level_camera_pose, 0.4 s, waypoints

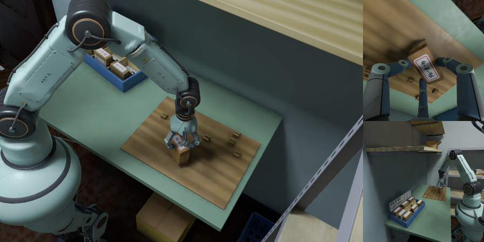R 73 942 669, 0 100 0, -88 0 47, 53, tips 0 -34 145, 32 18 146, -29 15 146. Base. Camera 1047, 6 78 63, 100 -8 0
R518736417500600500412500547053t500500500i500500500m500500500 B500500500

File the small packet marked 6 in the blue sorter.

R516722425500600500411500547038t500505499i489493497m508499498
